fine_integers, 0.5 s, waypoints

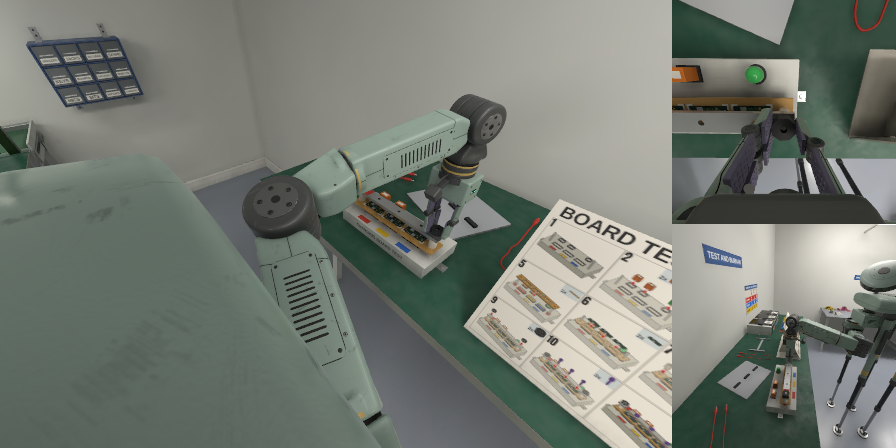R 680 278 124, 0 0 -100, 1 -100 0, 29. Base. Head 52 41. Camera 209 66 536, 47 59 -66, 78 -62 0
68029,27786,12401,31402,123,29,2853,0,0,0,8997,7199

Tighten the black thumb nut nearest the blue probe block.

67898,27617,12435,31192,3143,-21,4353,-6,-3,3,8992,7199
